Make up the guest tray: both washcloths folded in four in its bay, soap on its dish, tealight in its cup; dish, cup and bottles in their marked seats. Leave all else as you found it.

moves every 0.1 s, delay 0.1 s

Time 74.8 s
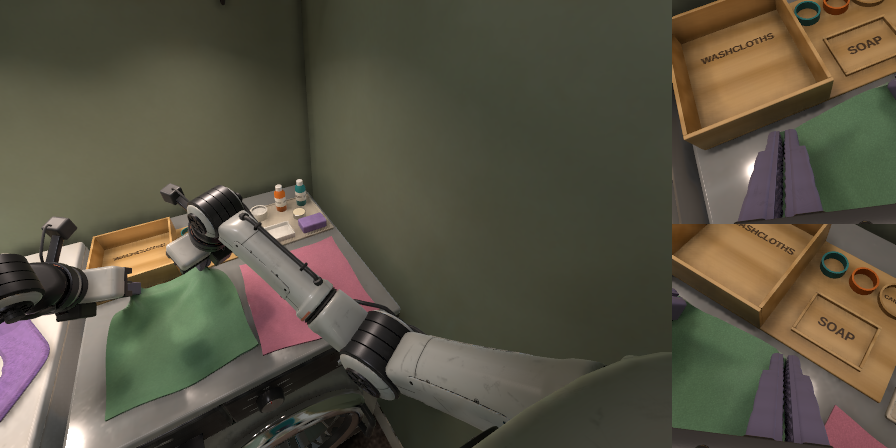C540 R424612354454581535561500580004e513586292 L395613337487579559598500522004e381526235 E473540

R493445492506499508500e504494511 L487446496508497502500
R493445494506498508500 L486445497508497502500
R492445499506499509500 L488445500508498502500
R492444503506500509500 L491445503509499503500
R493443506507500509500 L493444505511499503500e498486483
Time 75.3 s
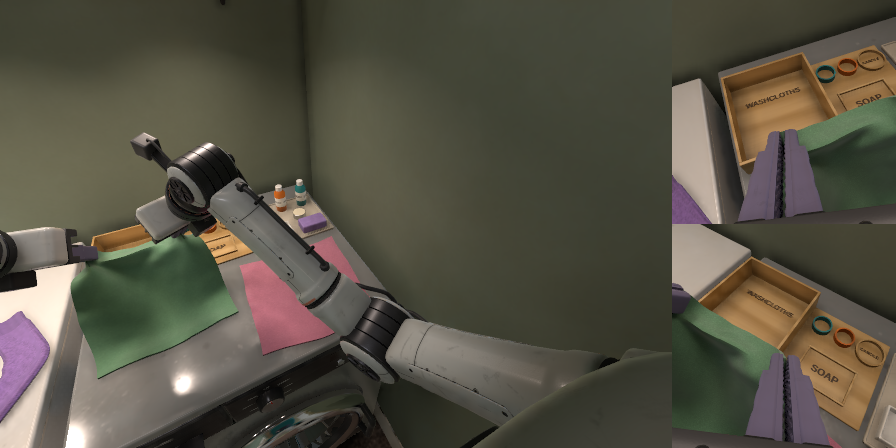C540 R420583352442569543560500580003e513583295 L388583336481569570597500526004e377517222 E473540

R494446507507500509500 L494446505511499503500e499486484
R499471498505500507500 L499470496508500502500
R506500486503500505500 L505499484506500502500
R512522475501500501500 L512521474502500501500
R517533467499500498500 L517532467498500499500
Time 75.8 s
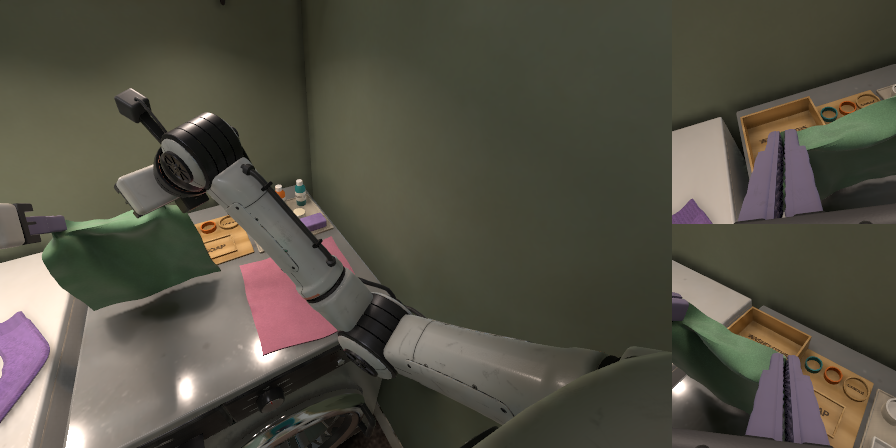C540 R420568349434557549559500580003e513582296 L388568333478557579596500527004e374514213 E473540

R519537463498500496500 L519537464496500499500
R520538462497500495500 L520538462495500499500
R519538462496500495500 L520537462494500498500
R519539463496500495500 L519537463494500498500e498510492
R514543472495500494500 L515542473493500498500
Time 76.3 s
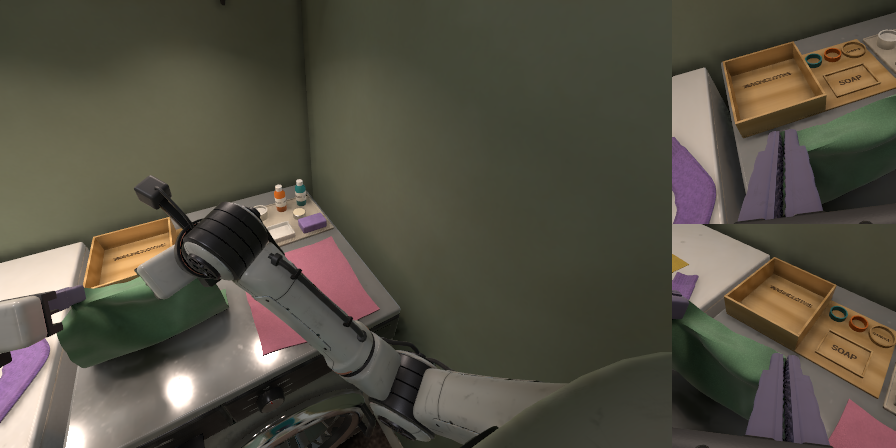C540 R430588329438563546559500580003e522597284 L399588313480563575596500526004e371523205 E473540

R508548485494500492500 L509548485491500498500
R499549502493500491500 L499549501489500497500e502517521
R492546514493500491500 L492545514489500497500
R490539518494500491500 L491539519490500497500
R491532517495500492500 L492532518491500497500
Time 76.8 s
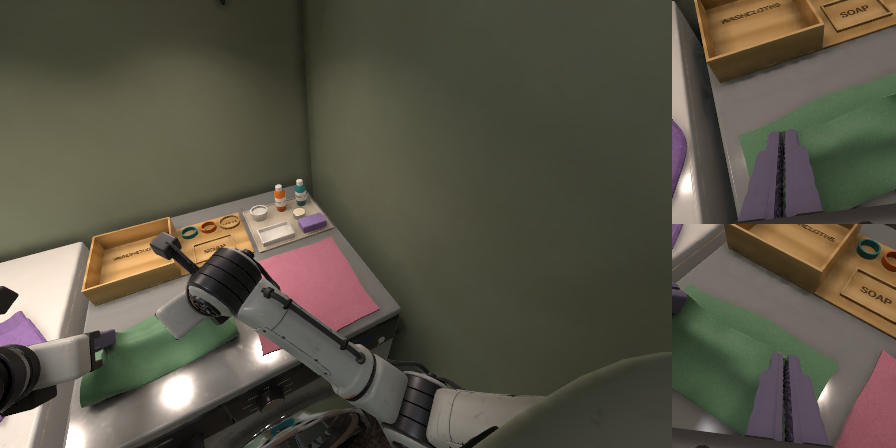C540 R431613327448577538560500580003e527601279 L400612311483576562596500526004e371529212 E473540

R494519510497500496500 L495519510494500498500
R498506504499500499500 L498507503
hold
hold
R491501508499497499500 L497502508499497500500
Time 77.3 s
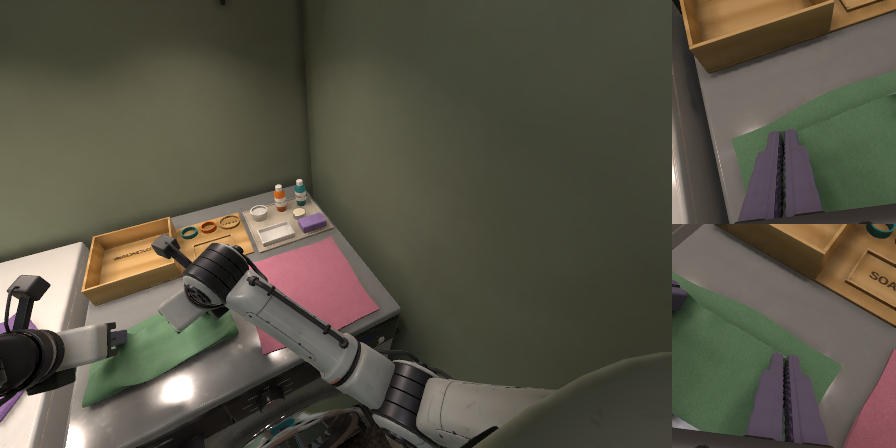C540 R429619331453581535560500580003e523599282 L398620315485581557596500526004e373530220 E473540

R482503515499495499500 L494504514498495500500
R484508513499497499500 L495509512498496500500
R492513507 L497512505
R498510502501499500500 L499508501
hold
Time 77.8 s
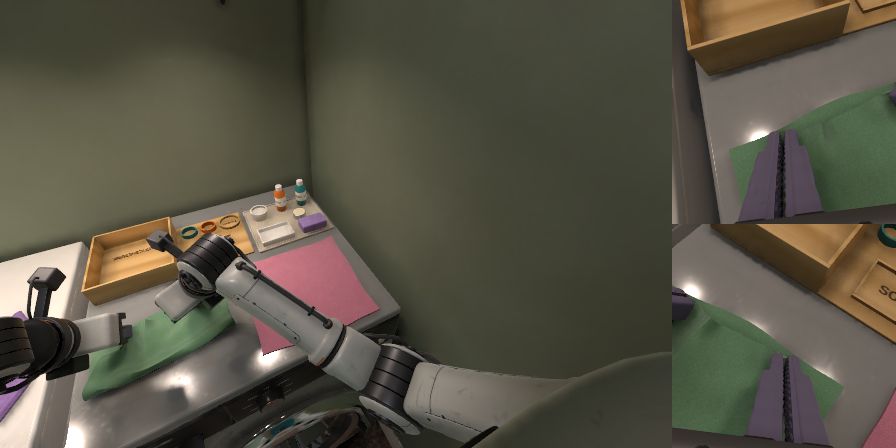C540 R423623336452582532556500583003e519595285 L396623319482582554595500531004e375532226 E473540

R500502500
hold
R500501500499500500532 L500502500500500500540
R501502501 L499502499500500500540
R503502502 L496502498500500500540
R508501505 L491502495500499500540
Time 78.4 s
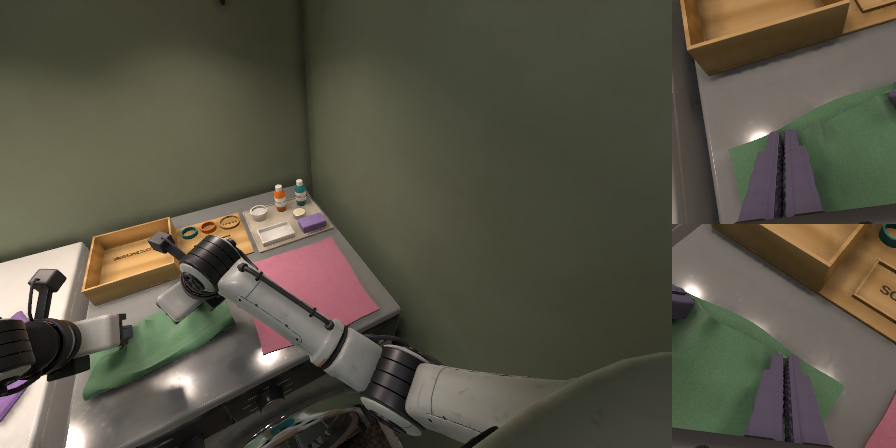C540 R423623336452582532556500583003e519595285 L396623320482582555595500531004e375532225 E473540

R512502508 L487502493500499500540
R513501508 L487501492499500500536
R514497507 L488499492
R513480503500501499500 L494491492
R514463501500502500500 L500482493500500500500
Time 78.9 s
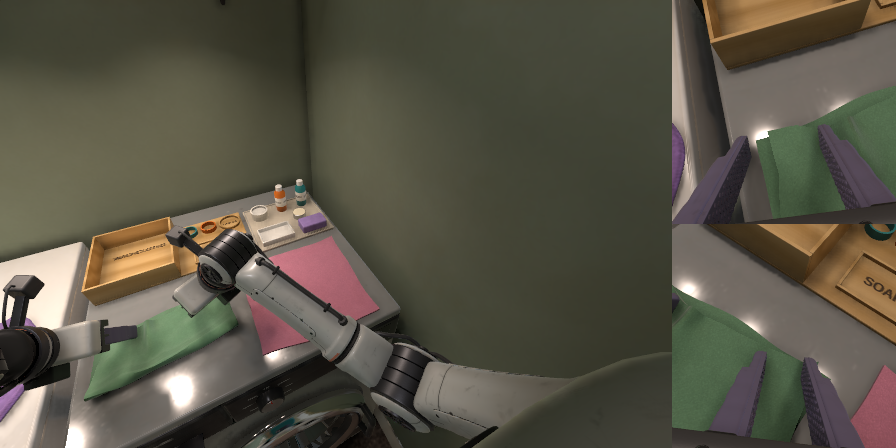C540 R429623339452582532555500583035e524597286 L391623316482582554595500531068e374532220 E473540

R525469510500506500500 L506477495501499500500
R539487522500510499500 L511480495500498500500e500488498
R545498529500512500500 L517487497500497500500
R545501530500512500500 L522493498501496501500
R546503530500512499500 L524497498501495501500
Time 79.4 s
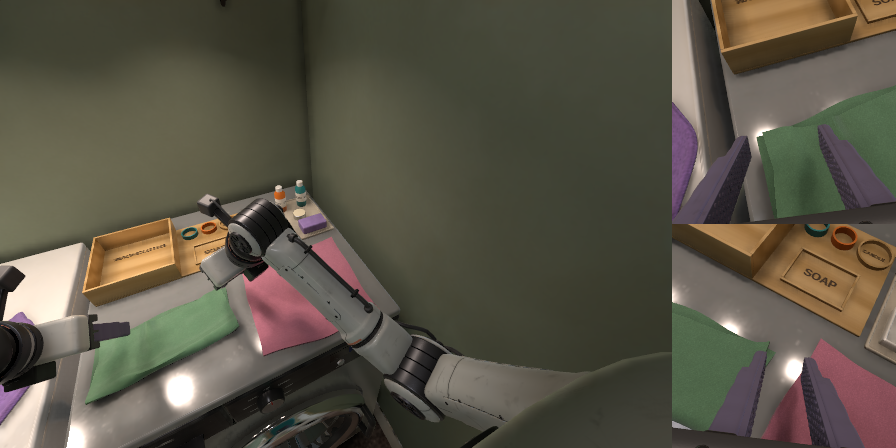C540 R445613347456582538566500575035e530597289 L395614313481582554594500534068e373528218 E473540

R546503530500512500500 L524498498501495500500
R546503530500512500500 L524499497500495500500
R545503529500512500500 L523498498500495500500
R545502530500512499500 L523499498501495500500
R546503530500512499500 L524499498501495500500
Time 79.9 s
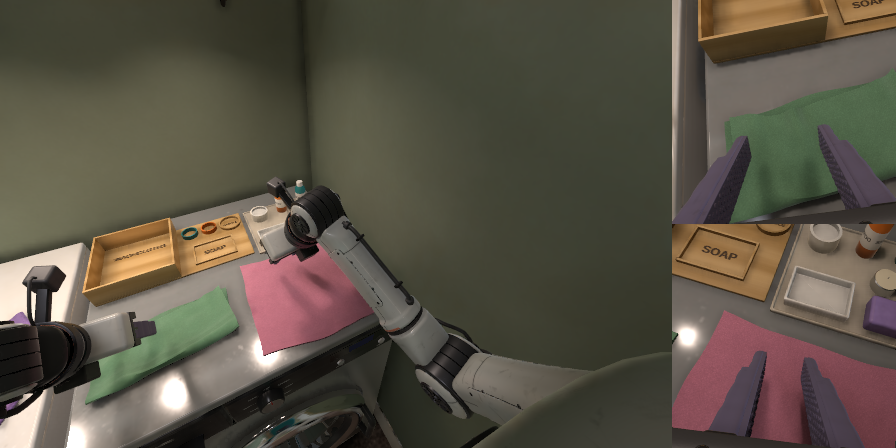C540 R471614363466582546581501559035e541600291 L408613312475581553590500543068e376529227 E473540

R546503529500512500500 L524498498501495501500
R543503527501511500500 L522498498501495501500e512499522
R526501517501507499500 L514499498500497500500
R509500505
L500500500
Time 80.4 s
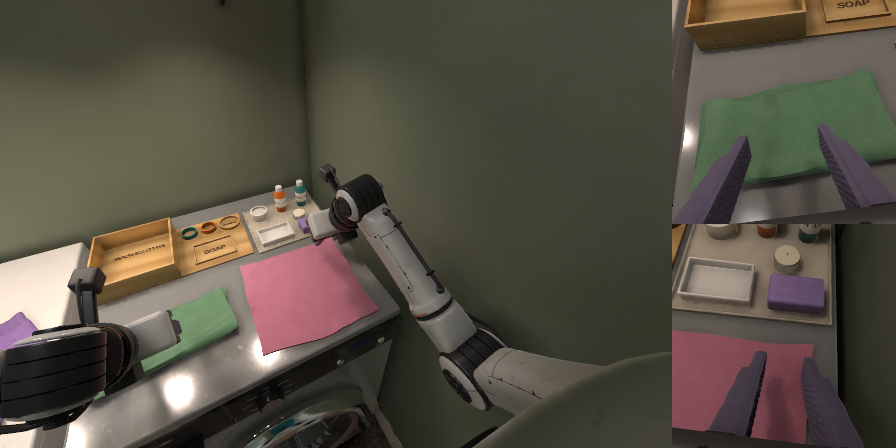C540 R492615377476582552591500542035e550600293 L419612310469580552586500550068e381529237 E473540

R499500500500500500500
L500503502
L497514509500498500500
L495524515500497500500
L495525516500498500500
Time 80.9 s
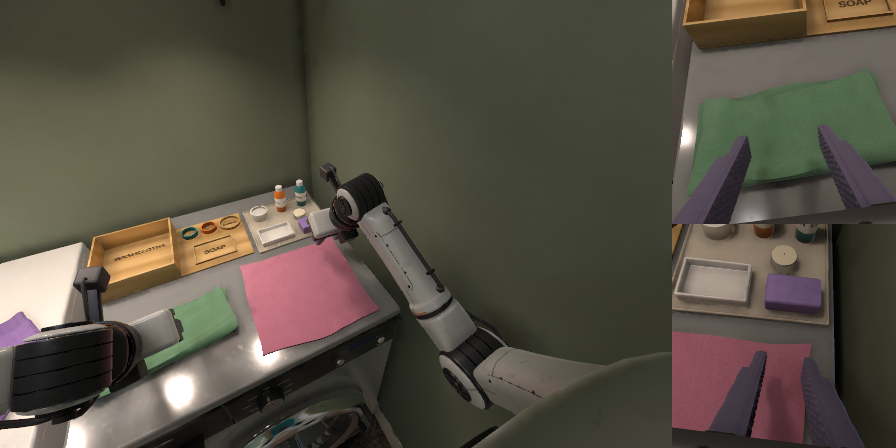C540 R492615377476582552591500542035e550599294 L419614312469580552586500552068e382531239 E473540

L494520512
L494517510
L493515510
L496510506
hold
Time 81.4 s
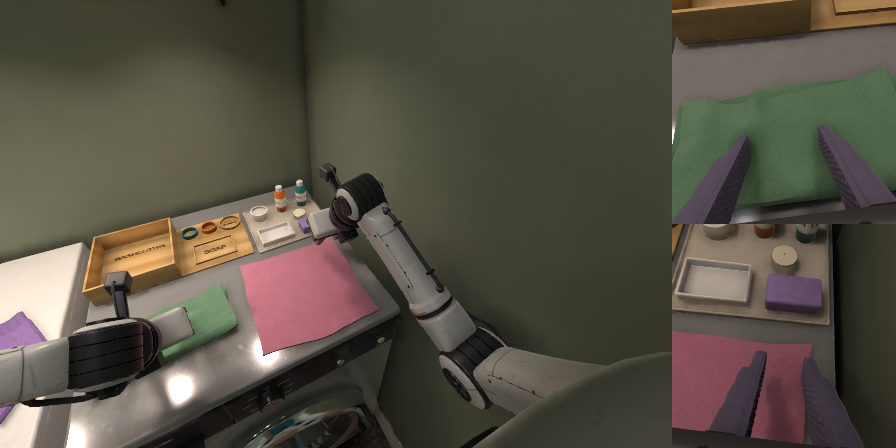C540 R492615378476582552591500542035e550600294 L416624320468579552585500553068e385537243 E473540

hold
hold
L499508499499500499490
L498508499499500499490
L499508500499500500490
L499508499499499500490
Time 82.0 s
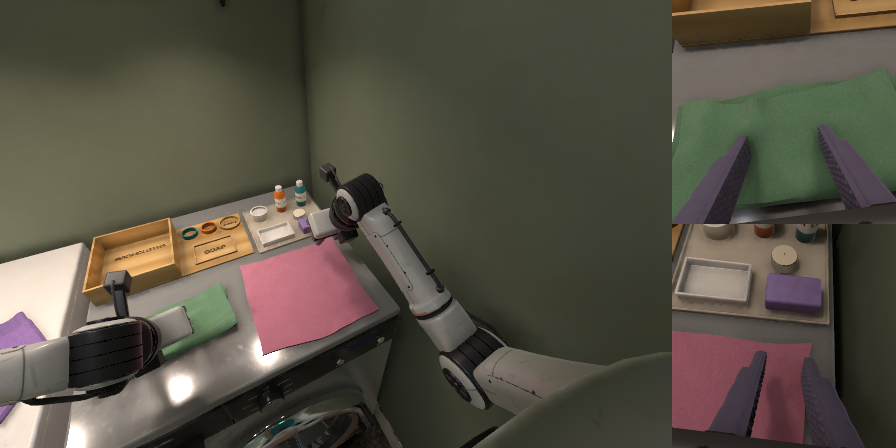C540 R492615378476582552591500542035e550600294 L415624320468579552585499553064e385537243 E473540

L499508499498499499490
L499509499498500499490
L499508499499500499490
L500508498499500499490
L500508498498500499490
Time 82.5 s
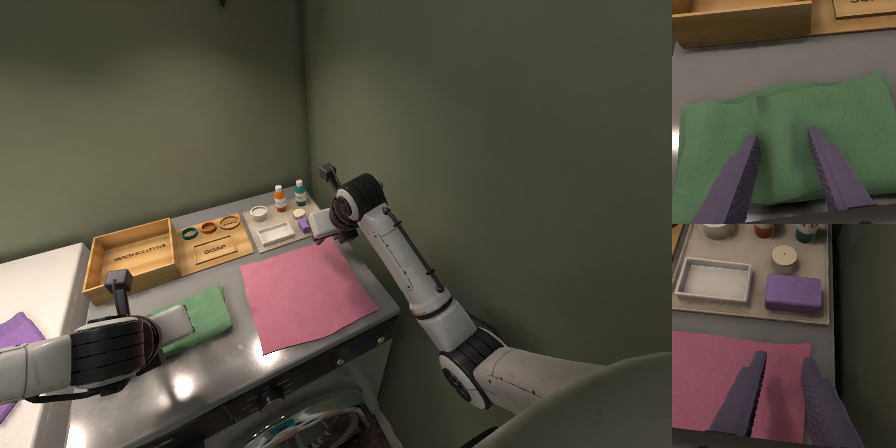C540 R492615378476582552591500542035e550600294 L415624321467579552585500553048e385537243 E473540

L499508498498500500490
hold
L500508497499500499490
L500509497499500499490
L499509497498500499490
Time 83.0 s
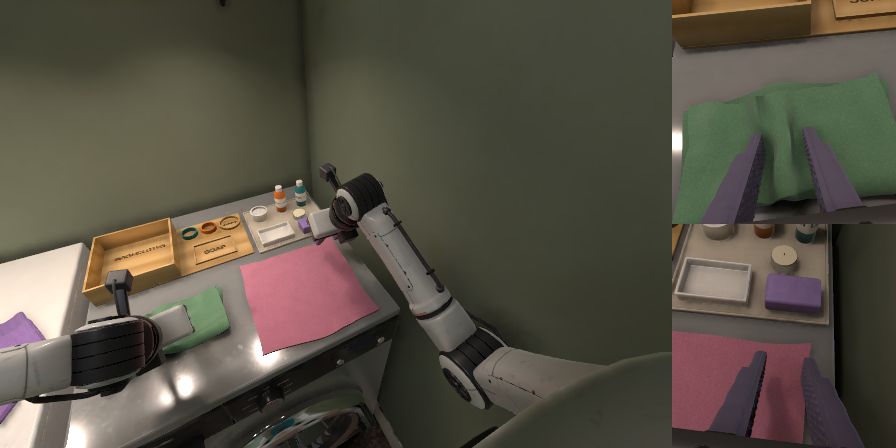C540 R492615378476582552591500542035e550600294 L415624321467579552585500553039e385537243 E473540

L499508497498500499490
L499508497498500499490
L500509497498500499490
L500508497498499500490
L500508497498499500490
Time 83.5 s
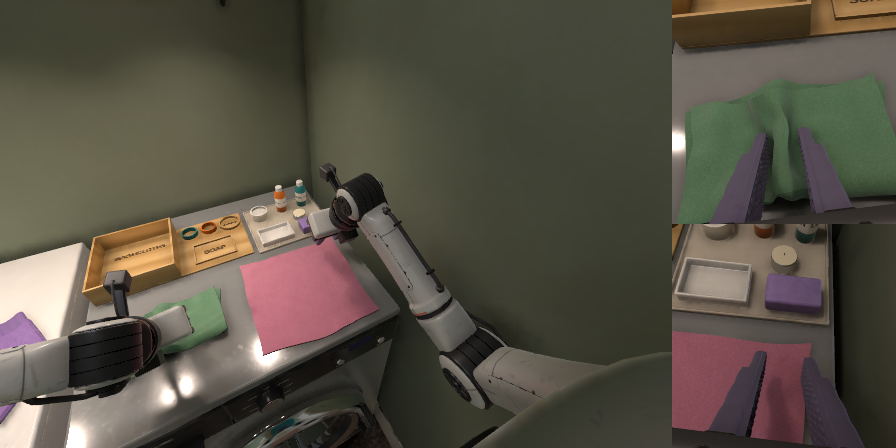C540 R492615378476582552591500542035e550600294 L415624321468579553585499553026e385537243 E473540

L500509498498500499490
L500509498498500499490
L500508497498500499490
L500508497498500499490
L499509497498500499493
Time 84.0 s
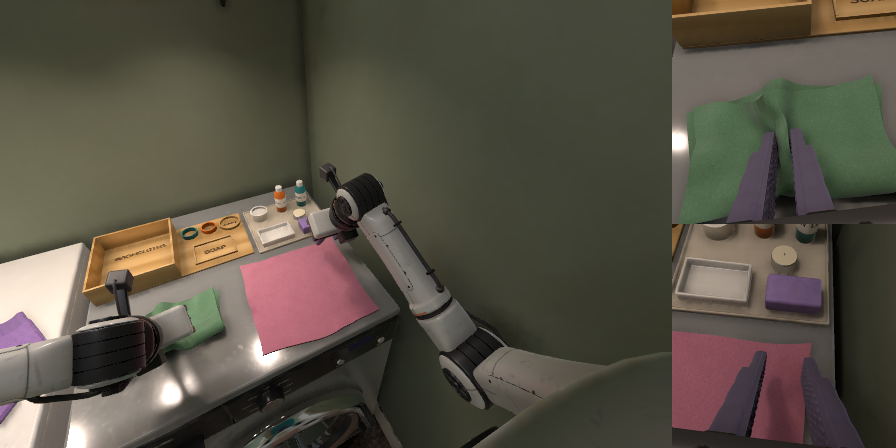C540 R492615378476582552591500542035e550600294 L415624321467579552585500553014e385537243 E473540

L499508497498500499493
L499508497498500499494
L499506498498500499494
L499496498498500500494
L499483499499500500495
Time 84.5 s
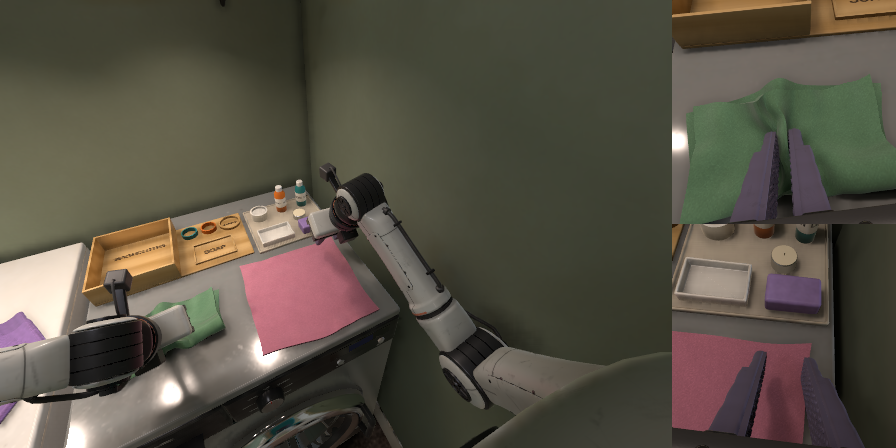C540 R492615378476582552591500542035e550600294 L415624321468579552585499553009e385537243 E473540

L498473501
L498471502
L500482501
L500494500
hold
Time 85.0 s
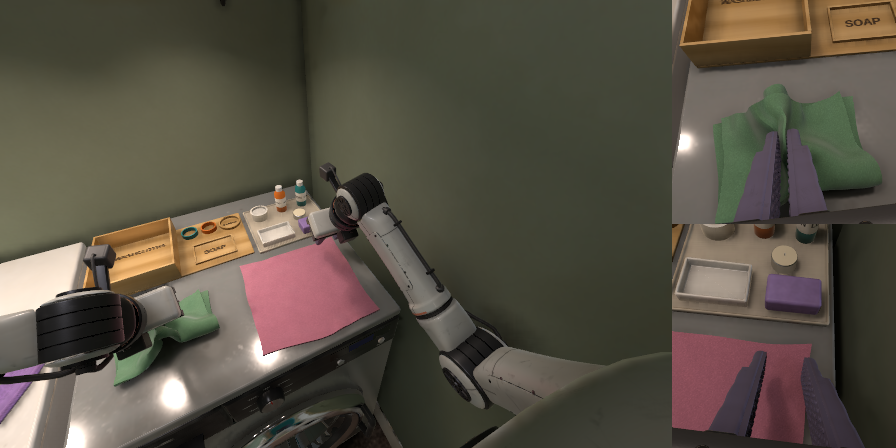C540 R492615377476582552591500542035e550599294 L415613321468580551585500553008e384531241 E473540

hold
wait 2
L488482502500501500500
L477463504501502500500
L473455504501503500500
L472456505501504501500
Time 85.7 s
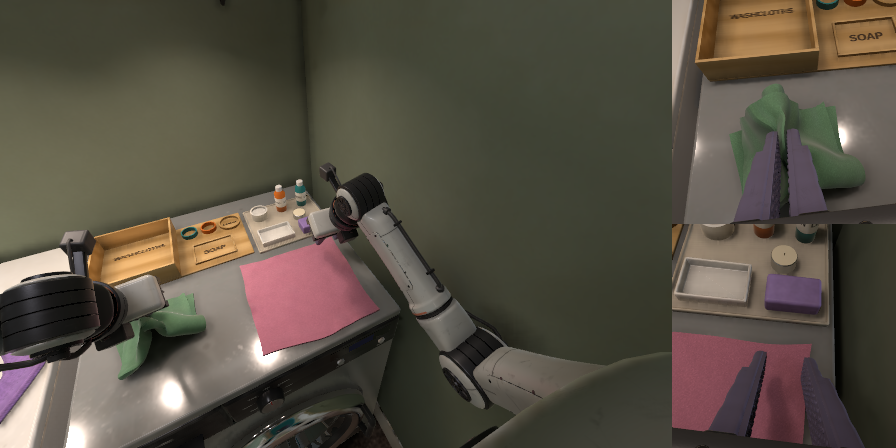C540 R492615377476582552591500542035e550599293 L410605321469579552586500552008e381526236 E473540

L470458507501504501500e492480475
L467462508501503501500e494483478
L461473512502502501500
L456483517502501501500
L453492520
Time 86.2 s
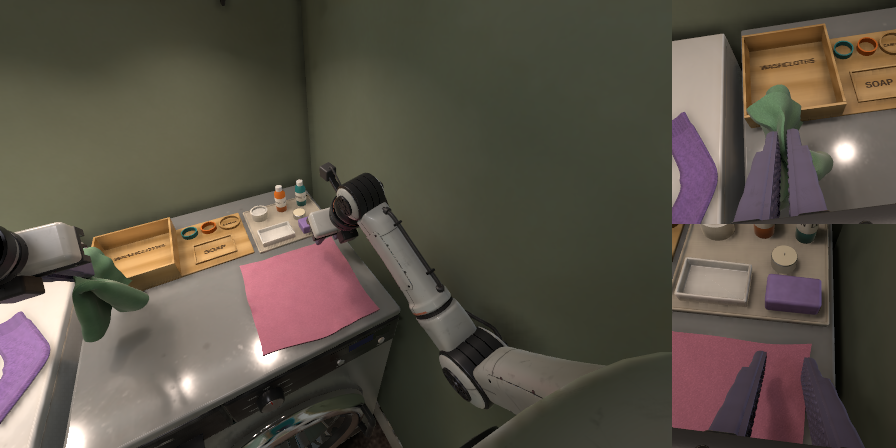C540 R492615377476582552591500542035e550599294 L392584326471578556588500547008e376517223 E473540

L453497521501500501500
L453499522
L453500522502501501500
L454501523502501501500
L457505525502500502500
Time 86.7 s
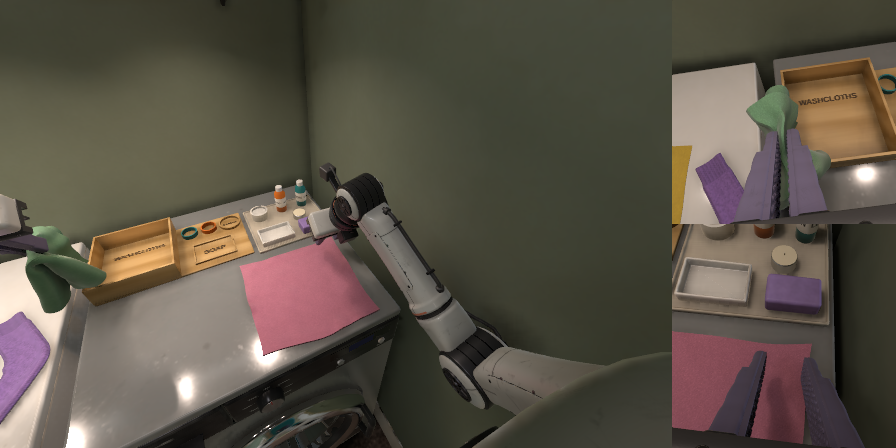C540 R492615377476582552591500542035e550599294 L364582338471577557589499546008e377522226 E473540

L470516530502500502500
L485527534
L505530534502500501500
L522528531
L534523527501500501500
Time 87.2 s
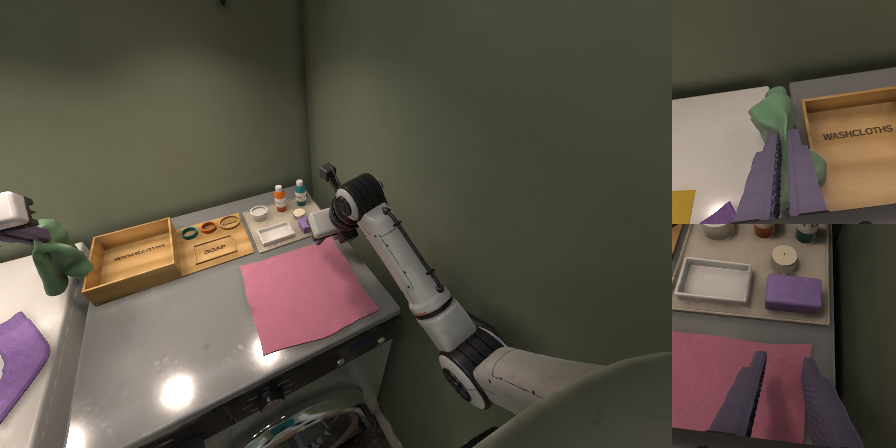C540 R493615377476582552591500542035e550599293 L354592353470575559589499546008e383529239 E473540

L539519523
L540518520
L538520518499501500500
L535523516498501499500
L531526514497500498500
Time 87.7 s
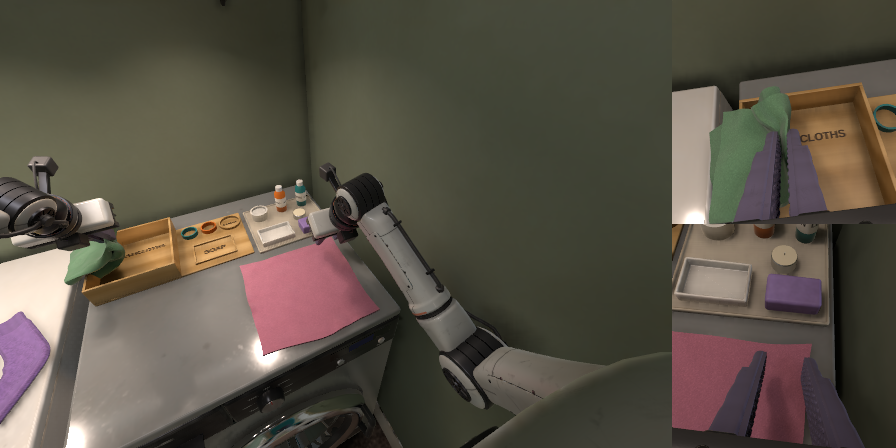C540 R492615377476582552591500542035e550599294 L373603366469575559589500546008e394535253 E473540

L524529511496500498500
L517529509496500498500
L511527506497500498500
L506523503
L502513501
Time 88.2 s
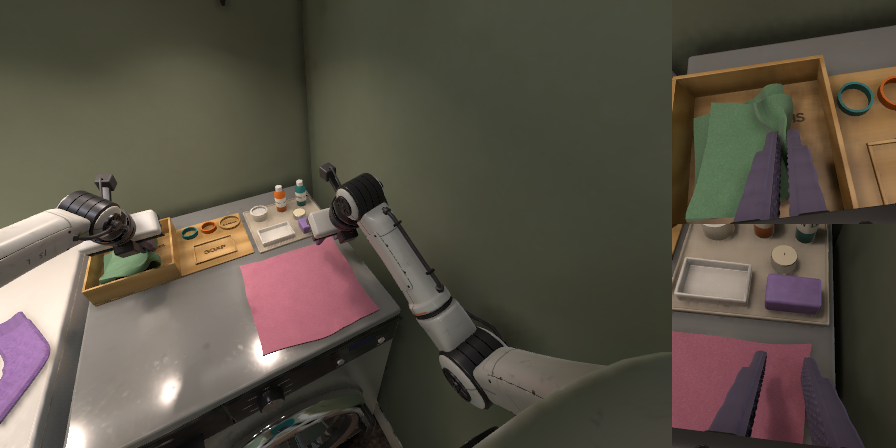C540 R492615377476582552591500542035e550599294 L385618371472580553588500547008e408545262 E473540

L500507499
hold
hold
L498505498499500500522
hold
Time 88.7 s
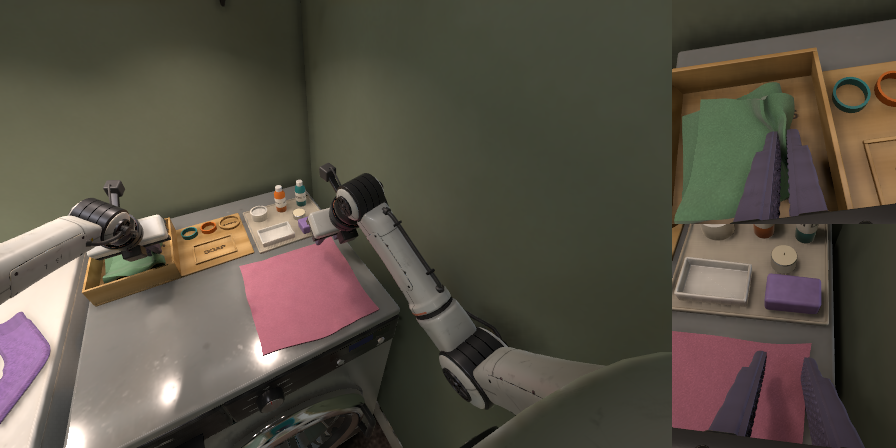C540 R492615378476582552591500542035e550599294 L386620372472579554589500546008e410547263 E473540

hold
hold
hold
hold
L498501499
L499493497
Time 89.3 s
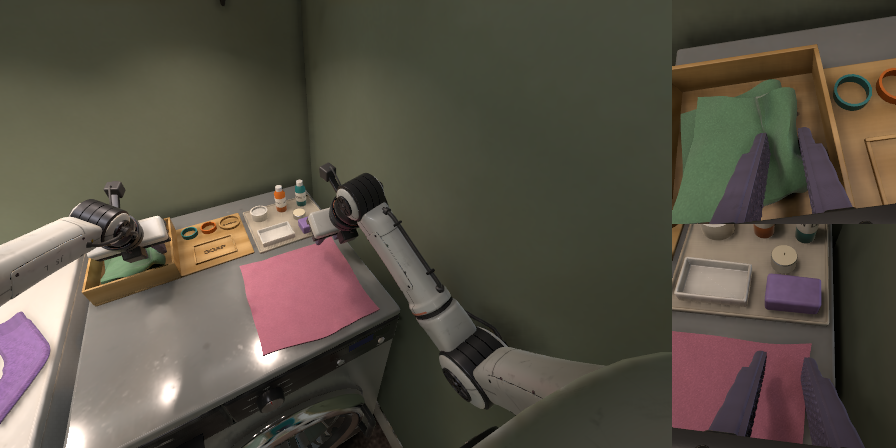C540 R492615377476582552591500542035e550599294 L386621372472580554589500546030e410547263 E473540

L501483495
L507470491499501500500
L516462487499502500500e477464487
L531471486500504500500
L546490488499508499500
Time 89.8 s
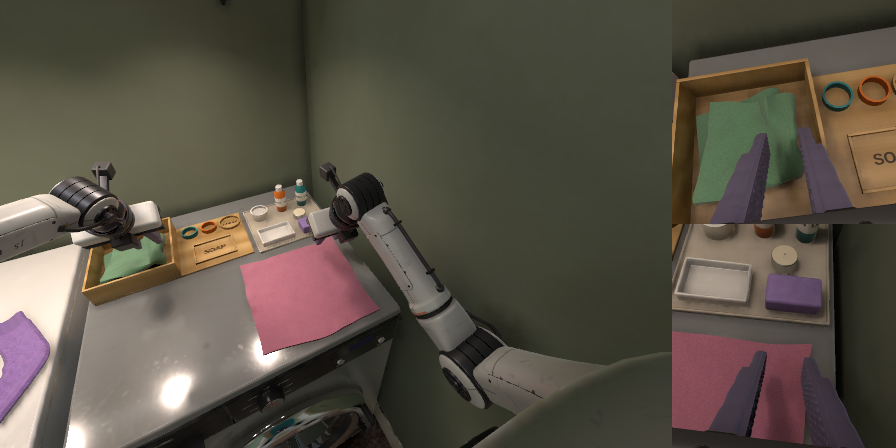C540 R492615377476582552591500542035e550599294 L391607367473579554590500545030e402536259 E473540

L554503490498510499500
L555507492499510499500
L556510492499510499500
L555510492499511500500
L555510492499511500500
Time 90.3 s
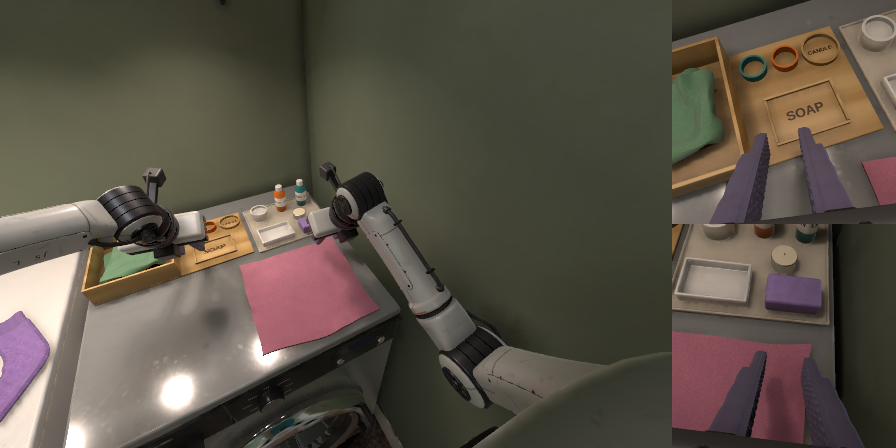C540 R492614377476582552591500542035e550599294 L420609362484581557596500528030e401531259 E473540

L555510491499511499500
L556510491498510499500
L553509492499510500500
L534506495499507500500
L511502498
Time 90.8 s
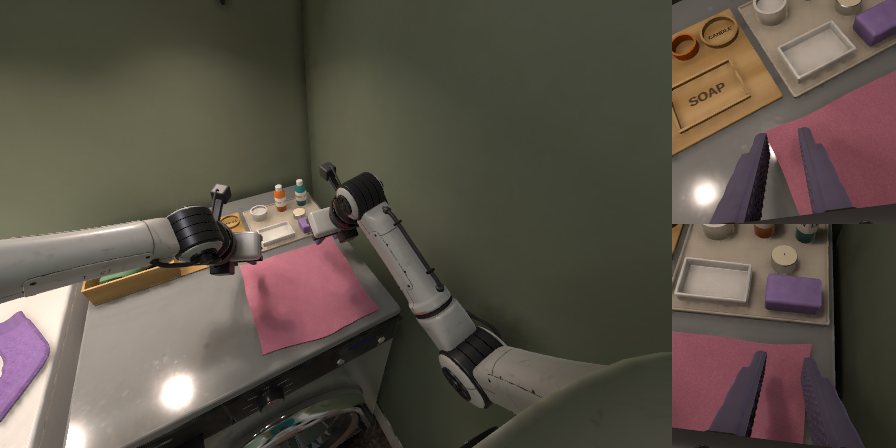C540 R492615377476582552591500542035e550599294 L449614358495582557600500508030e408532263 E473540

R500500500
hold
L500500500500500500506
hold
L500500500
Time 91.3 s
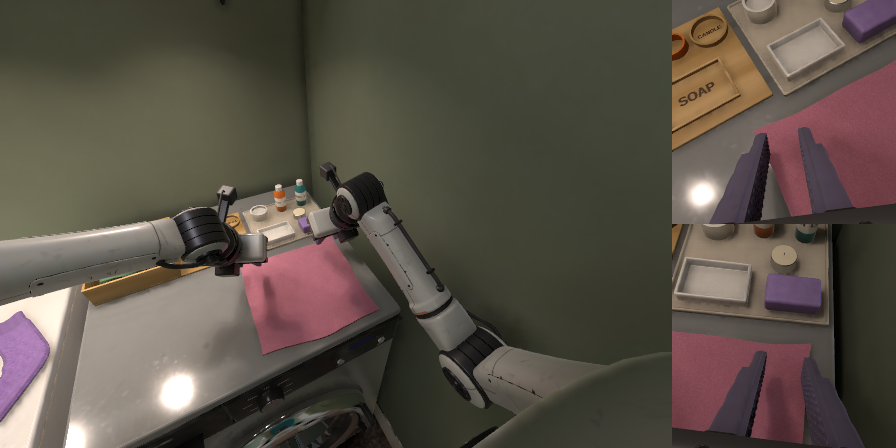C540 R493615377476582552591500542035e550599294 L450615357495582557600500508030e409532264 E473540

hold
hold
hold
R499501501 L500501501
R497510506 L499510508
R494521512 L499521515
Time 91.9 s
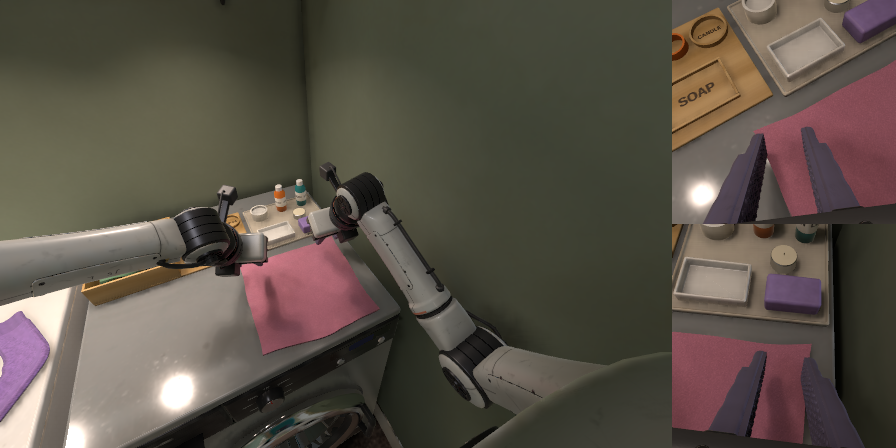C540 R492615378476582552591500542035e550599294 L450615358495582557600500508036e410533264 E473540

R493523513 L499523515
R494517511 L499518512
R494512507 L501512510
R493509503 L504509508
R491505499 L508505507
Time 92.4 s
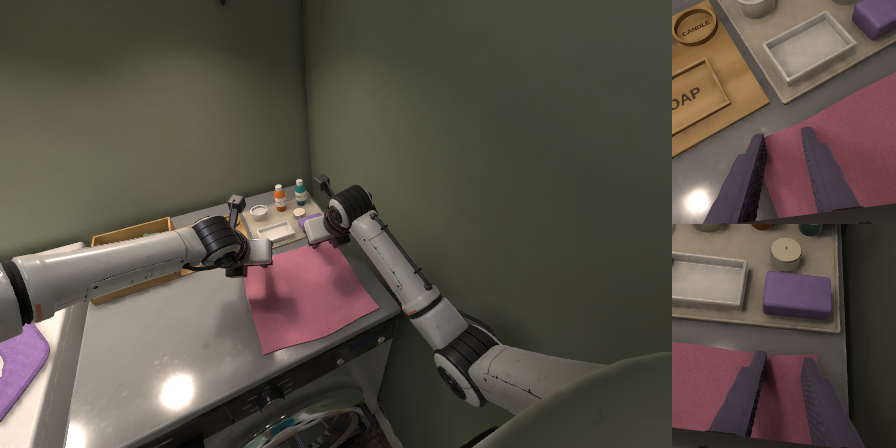C540 R489624384476582552591500542035e548599294 L450624365495582557600500508036e416541267 E473540

R489505496 L510505505
R492505497 L508505503
hold
hold
hold
R500505499499500500490 L502505499500500499490
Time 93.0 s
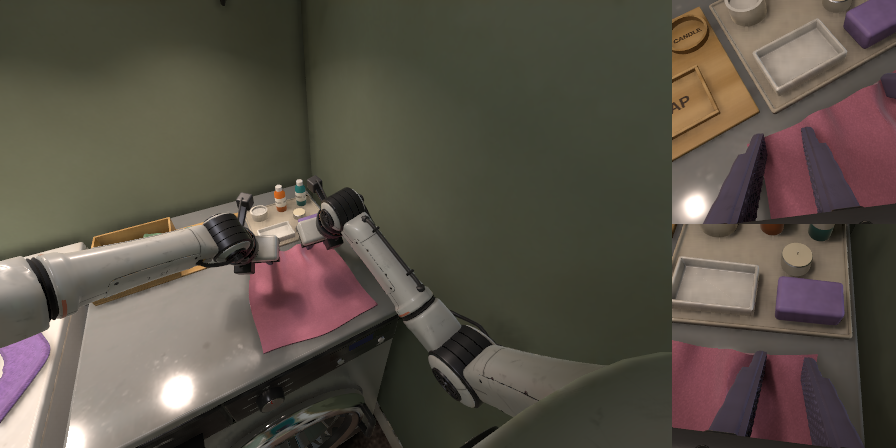C539 R485624383476581553591500542035e546599294 L452624368495582558600501508036e420542269 E473540

R500505499499500500490 L502505499500500499490
R500505499499500500490 L501505499499500500490
R500505499499500500490 L500505499499500500490
R500505499499500499490 L500505499499500500490
R500505499499500499490 L500505499499500499490
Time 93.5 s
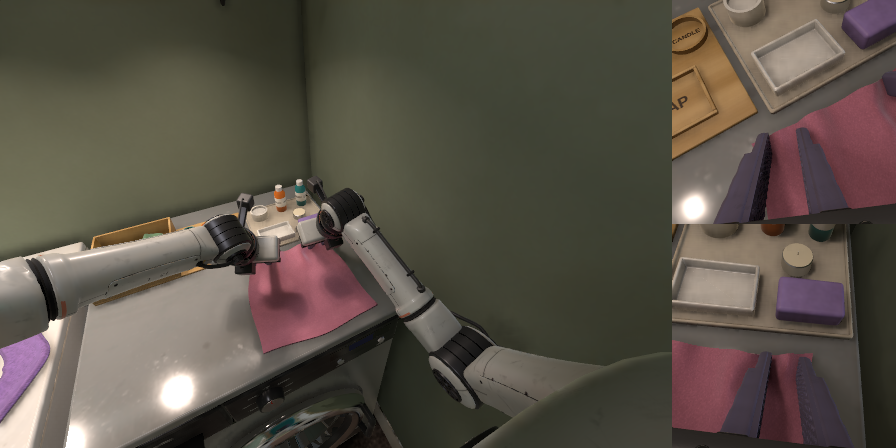C540 R485624383476581553591500542026e546599294 L453624367495581558600500508026e420542269 E473540

R500505499498500500490 L500505499499500499490
R501505499498500500491 L499505499499500500492
R501505499499500499492 L499505500499500500495
R501505499499500499492
R501505499499500500492
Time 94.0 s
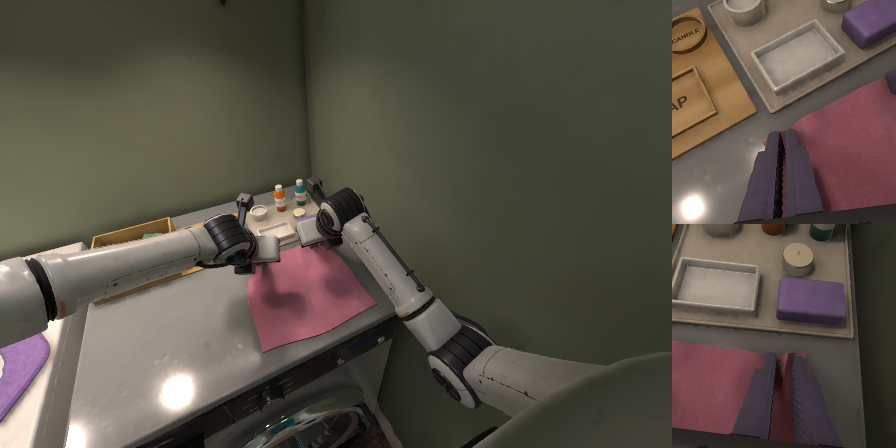C540 R485624383476581553591500542008e546599294 L453624368496581558600500508005e420542269 E473540

R501505500499500500495
hold
L500505499499500500490
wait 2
R500504499 L499504499
R498495499 L497495499500500500500
